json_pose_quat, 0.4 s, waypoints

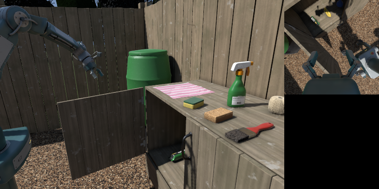R 483 365 999, 49 -30 -82, -50 -87 2, 70. Base. Camera 428 -707 1205, 27 92 -30, 96 -29 -4
{"arm": {"position": [0.483, 0.365, 0.999], "rotation": [0.085, 0.922, -0.243, 0.288], "gripper": 0.070}, "base": [0.000, 0.000, 0.000]}

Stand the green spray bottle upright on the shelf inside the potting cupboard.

{"arm": {"position": [0.555, 0.298, 1.025], "rotation": [0.060, 0.930, -0.203, 0.300]}}
